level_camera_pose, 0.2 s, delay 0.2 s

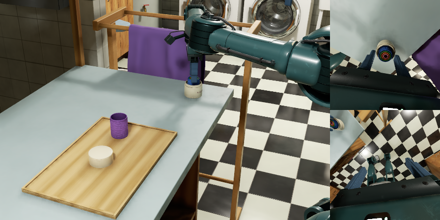R 426 307 1338, 0 100 0, 75 0 66, 110. L 97 559 1311, 1 100 -1, -1 1 100, 53. Base. Camera 633, 0 47 88, 100 0 0
R607577584500600500575500566110 L524640578501600499499501600053 B500500500

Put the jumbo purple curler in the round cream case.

L515632567501600499499501600058
